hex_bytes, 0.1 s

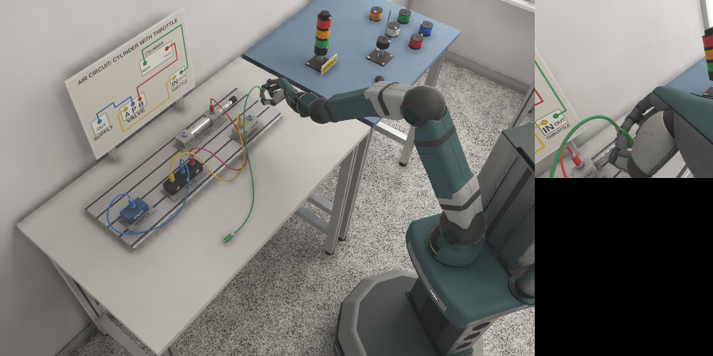R -20 1087 1180, -90 41 11, 8 -8 99, 2, tips 18 34 106, 18 57 108, 7 45 63. Base. Camera 2095, 0 79 61, 100 0 0

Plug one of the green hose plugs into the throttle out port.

7BD7E88A682588284CFFF800800800800800800800800800800800800
